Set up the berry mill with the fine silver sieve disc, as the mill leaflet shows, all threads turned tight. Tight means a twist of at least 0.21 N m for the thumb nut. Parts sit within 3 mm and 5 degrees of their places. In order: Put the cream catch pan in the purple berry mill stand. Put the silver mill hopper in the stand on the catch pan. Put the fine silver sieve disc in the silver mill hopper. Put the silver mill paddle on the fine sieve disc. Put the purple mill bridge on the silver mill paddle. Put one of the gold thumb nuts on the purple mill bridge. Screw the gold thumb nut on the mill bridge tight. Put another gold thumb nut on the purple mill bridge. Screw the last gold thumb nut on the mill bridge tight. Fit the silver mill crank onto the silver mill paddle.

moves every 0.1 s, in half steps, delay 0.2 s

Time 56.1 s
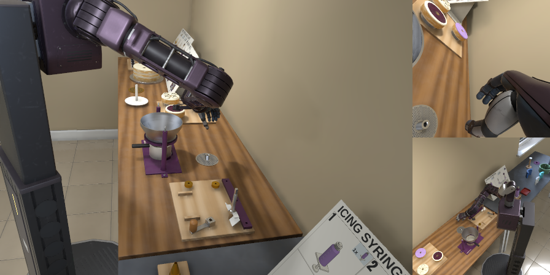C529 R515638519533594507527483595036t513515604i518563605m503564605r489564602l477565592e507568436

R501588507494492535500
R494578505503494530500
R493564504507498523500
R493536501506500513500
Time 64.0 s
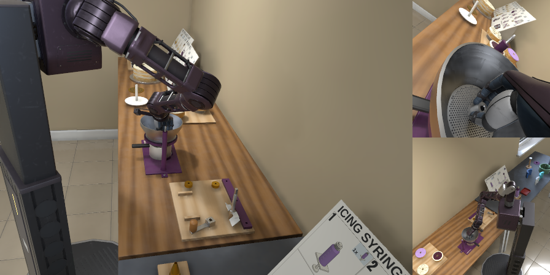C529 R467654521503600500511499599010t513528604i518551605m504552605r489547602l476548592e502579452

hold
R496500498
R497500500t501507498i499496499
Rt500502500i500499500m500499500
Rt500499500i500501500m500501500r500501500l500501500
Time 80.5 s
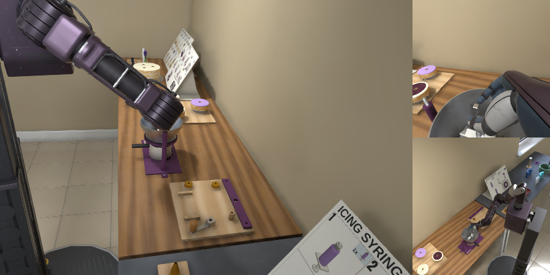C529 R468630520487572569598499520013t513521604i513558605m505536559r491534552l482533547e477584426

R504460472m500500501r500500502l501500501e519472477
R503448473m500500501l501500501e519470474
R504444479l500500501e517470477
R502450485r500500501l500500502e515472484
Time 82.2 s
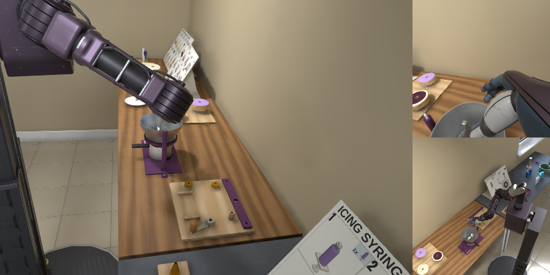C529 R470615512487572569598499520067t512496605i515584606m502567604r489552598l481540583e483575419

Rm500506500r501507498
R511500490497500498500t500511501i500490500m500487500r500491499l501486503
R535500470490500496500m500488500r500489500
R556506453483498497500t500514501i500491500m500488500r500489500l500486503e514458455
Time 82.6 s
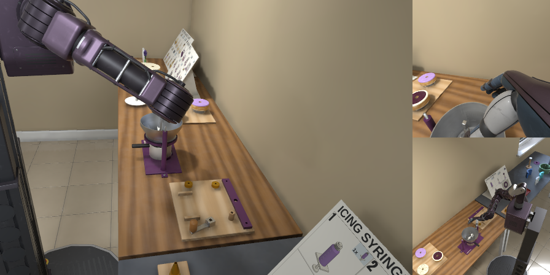C529 R470615512487572568598499520080t512490603i517585605m503589605r489589602l477584587e483575419

R569518444479498496500t500511500i501491499m500488500r500488500l500494501e513454449
R575526441479500496500t500511500i501490500m500488500r500488500e508458450
R575532441479500496500t500510500i500490500m500495500r500490500e503464457
R572538442477500495500t500503500i500495500m500496500e502470463
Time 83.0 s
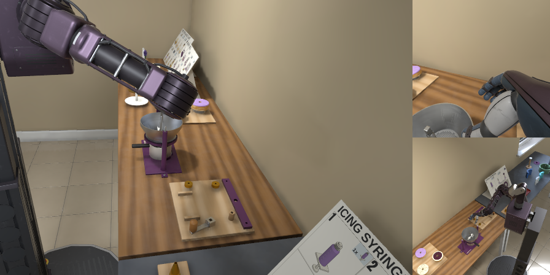C529 R483618501489580559598499521051t513507605i518571605m503570605r489572602l477567592e485568410

R571540441478500493500t500503500e499478471
R570542442477498495500t500507499i500496499m500496499e499482478
R569544444477498495500t500502500i500499500m500499500e500486486
R569546444479500496500e502488494
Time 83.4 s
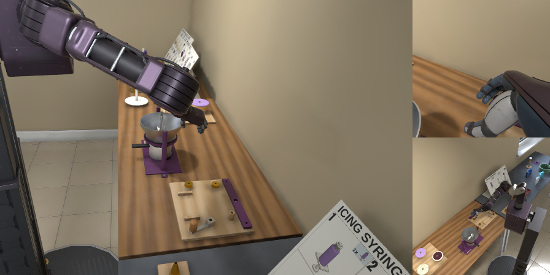C529 R499627488491589545598499521038t513513605i518564605m504564605r489565602l477566592e486561402

R569548444480500494500t500498500i500502500
R567550446478500493500i500501500
R566552447477500495500
R565554449477500495500
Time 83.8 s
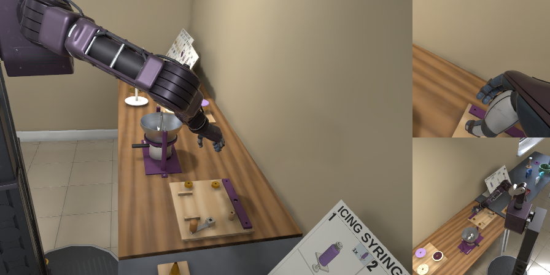C529 R515637475494595531597499522036t512515605i518564605m504564605r489564602l477566592e486559400

R563558450477500495500e503512528
R560562450478500493500e504518538
R559564452478500493500
R550562458480500494500
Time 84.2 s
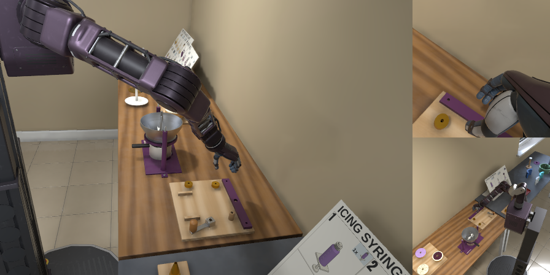C529 R530650463497599514597500523037t512515604i518564605m504564605r489564602l477566592e486561405

R538556470483500497500
R522538483488500497500
R506516494
R498502499
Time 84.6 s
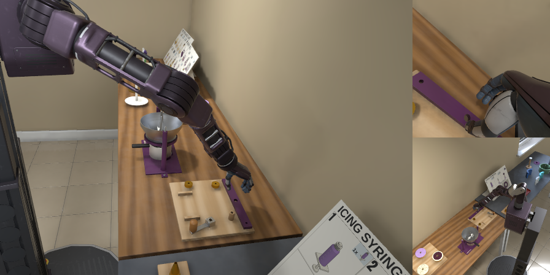C529 R540663454500600501597500523037t512515604i518564605m504564605r489564602l477566592e486568415

hold
hold
hold
hold
hold
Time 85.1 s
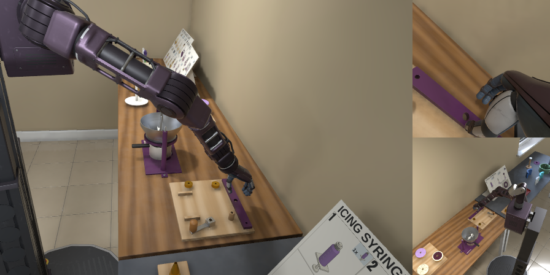C529 R541664453500600500597500523037t512515604i518564605m504564605r489564602l477566592e485570417

hold
R496520500
R496540500501502498500
R496546502
R497538501
R499522502
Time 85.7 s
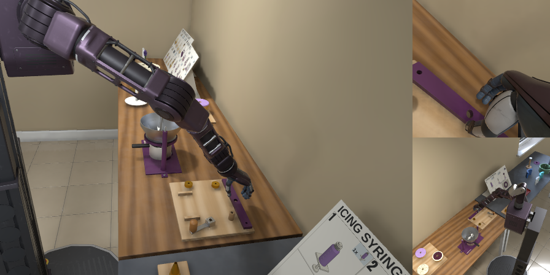C529 R540669453501600500597499523037t512515604i518564605m504564605r489564602l477566592e483575419

hold
R497500501500500500500
Rt500505500i500495500m500495500r500494500l500495500
hold
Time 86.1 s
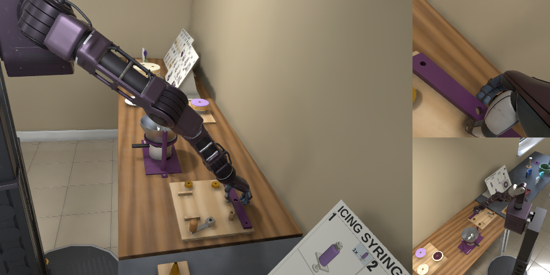C529 R540674453501600500597499522037t512514604i518564605m504564605r489564602l477566592e480580424

Rt500505500i500495500m500495500r500494500l500495500
Rt500504500i500495500m500499500r500494500l500495500
Rt500504500i500495500r500499500l500495500
R497500501t500504500i500495500l500495500
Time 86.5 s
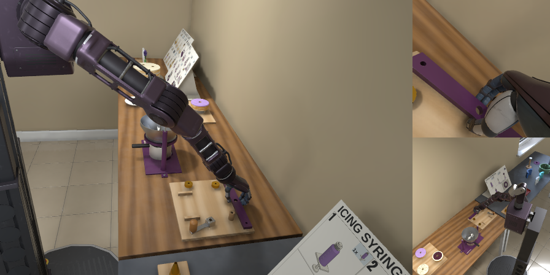C529 R540674453501600500597499522030t512518604i518560605m504561606r489559603l477562592e480580424

Rt500503499i500498499m500498499r500498499l500496500
Rt501509498i500496499m500496499r500498499
Rt501514497i500493498m500495499r500498499
Rt501515496i499492498m500496499
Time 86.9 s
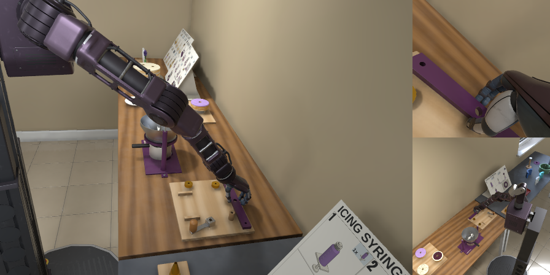C529 R540674453501600500597499522027t512519605i518557606m504561606r489558602l477556592e480580424

R497496501t501515496i499491497m500497499l500499500
R497484501i499490497m500496499
R500468500l500499500
R500454500e523454474
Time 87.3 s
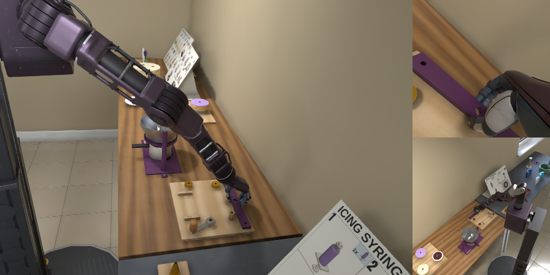C529 R540674453501600500597499522023t513521604i517557605m504558605r489557602l477554592e480580423

R497446501
R496462502
hold
hold
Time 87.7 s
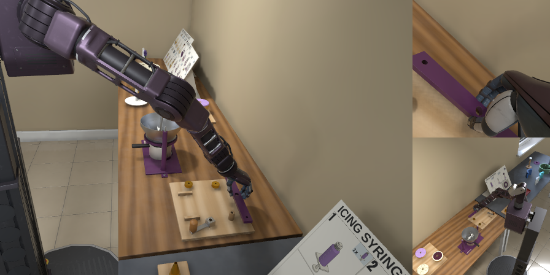C529 R540666453501600500597499522023t513521604i517557605m503557605r489557602l477553592e485572418

hold
R497468501
R498438499
R498416499e514444452
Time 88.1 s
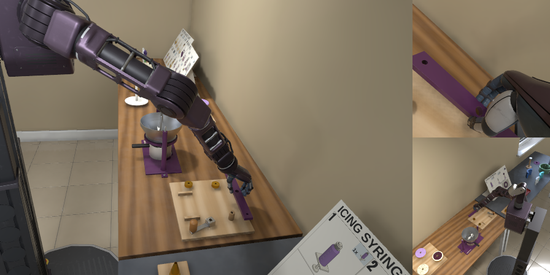C529 R540664454501600500597499522023t513521604i517557605m503557605r489557602l477553592e485570417

R497408501
R497400501
R496400502
R498400503e503430469
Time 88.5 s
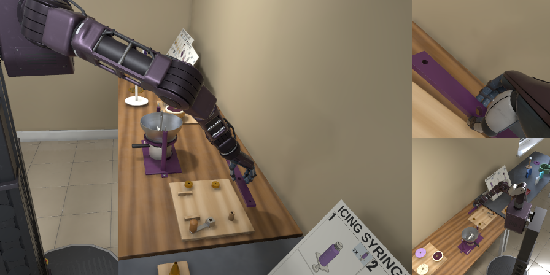C529 R540651453501600500598499522023t513521604i517557605m503557605r489557602l477553592e488559408

R499402502e502438475
R497402501e494452465
R497406501e491458466
R497418501e493462474
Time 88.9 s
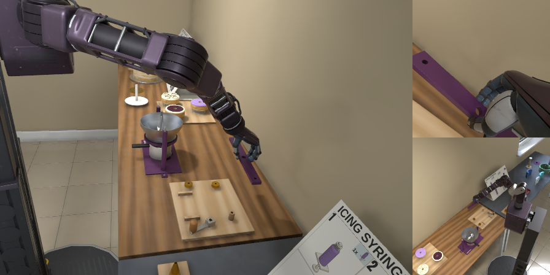C529 R540628453501600500597499522023t513521604i517557605m503557605r489557602l477553592e489545400

R499436502
R498464503
hold
R497496501
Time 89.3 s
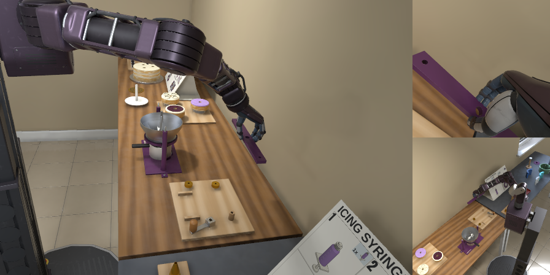C529 R540611453501600500597499522023t513521604i517557605m503557605r489557602l477553592e487537395

hold
Rt500514497i500490498 B500501499
B497508492
B493521480
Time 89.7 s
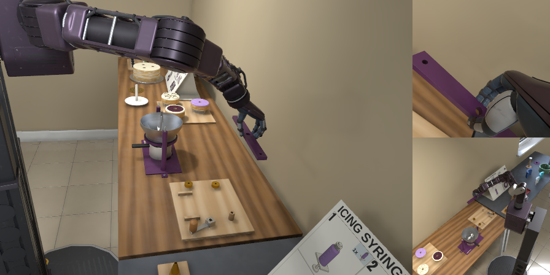C529 R540609453501600500597499522023t513521604i517557605m503557605r489557602l477553592e487536394

B489535466
B487546456
B485552450
B484555448
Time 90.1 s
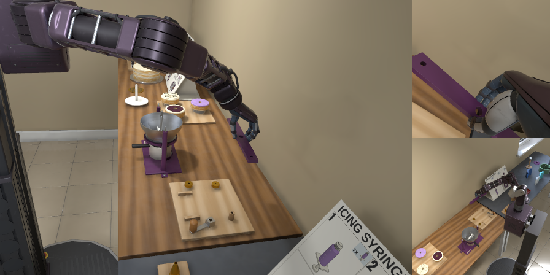C529 R532610449500600500599499515023t512521605i517556606m503557605r489557602l477553592e477536395

B485550452
B487543458
B491530470
B495516485
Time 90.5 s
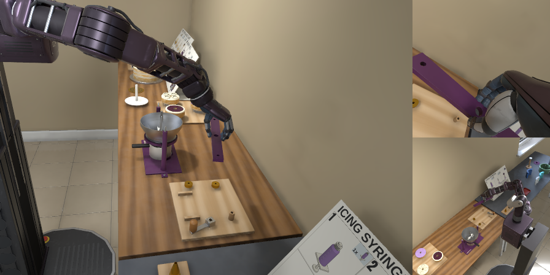C529 R516609446501600500600499502023t512521605i517556606m503557605r489557602l477553592e452536399

hold
hold
hold
hold
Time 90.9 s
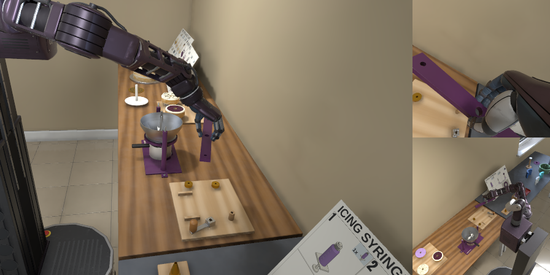C529 R510609445501600500600499496023t512521605i517556606m503557605r489557602l477553592e442537401

hold
hold
hold
hold
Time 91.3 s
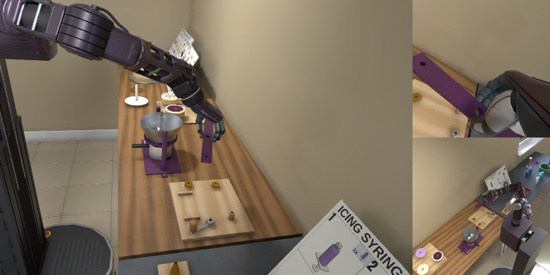C529 R510609444501600500600499496023t512521605i517556606m503557605r489557602l477553592e443536401

hold
R497504503e500508500
R497516503e500520500
R497530503e500532500
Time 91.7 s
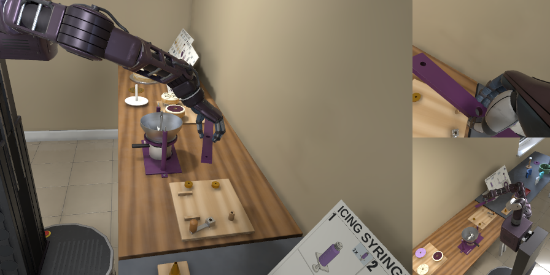C529 R510610444501600500600499496023t512521605i517556606m503557605r489557602l477553592e443537401

R497540501e499542497
R497546501e500544500
R497544501t501515496r500499500e500540500
R497538503e500538500
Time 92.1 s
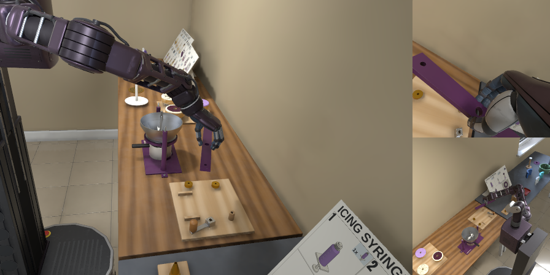C529 R510617444501600500600499496023t512521605i517556606m503557605r489557602l477553592e443543402

R497532501e499536497
R497532501e499534497
R497528501e499532497
R497530503e499534497
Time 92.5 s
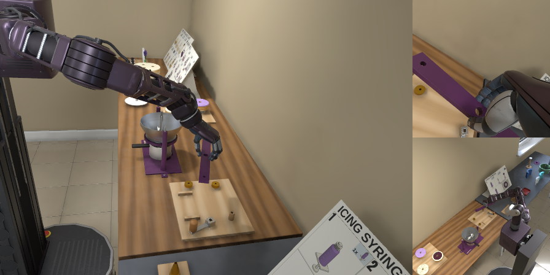C529 R510626444501600500600499496023t512521605i517556606m503557605r489557602l477553592e443552402

R497530501e499534497
R497530501e499534497
R497530501e499534497
R497532501e499534497
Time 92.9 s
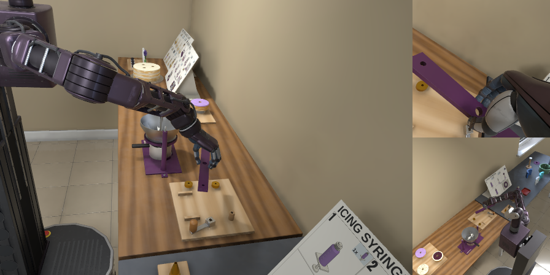C529 R510634444501600500600499496023t512521605i517556606m503557605r489557602l477553592e443559402

R497532501e500534500
R497530501e500532500
R497526503e499530497
R497528503e499532497
